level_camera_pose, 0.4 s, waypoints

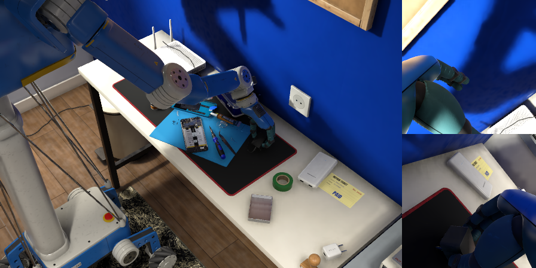R 159 1188 1154, -3 100 -3, 71 0 -70, 32, tips 15 22 125, 21 69 126, 4 69 125. L -137 813 1520, 0 100 0, -76 0 -65, 96, tips 15 12 123, 21 -106 124, 4 -106 125. Base. Camera 1981, -2 71 71, 100 3 0
R540797539497600497571500430032t500500500i500500500m500500500 L466703630500600500424500435096t500500500i500500500m500500500 B500500500

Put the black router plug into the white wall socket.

R540797539497600497571501430013t505543482i499473489m500487495
